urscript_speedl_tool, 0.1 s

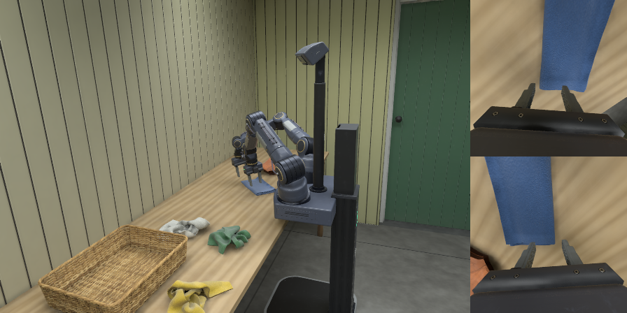R 15 735 2132, 12 99 5, -92 13 -37, 53. L 90 736 1957, 13 99 5, 92 -14 37, 53. Base. Camera 1612, -1 28 96, 100 5 0

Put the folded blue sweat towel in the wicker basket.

speedl(in_tool([0.018, 0.003, 0.110, 0.00, 0.00, 0.00]), a=5) # right
rq_move(132) # right
speedl(in_tool([0.002, -0.022, 0.106, 0.00, 0.00, 0.00]), a=5) # left
rq_move(132) # left
set_base([0.000, 0.000, 0.00])
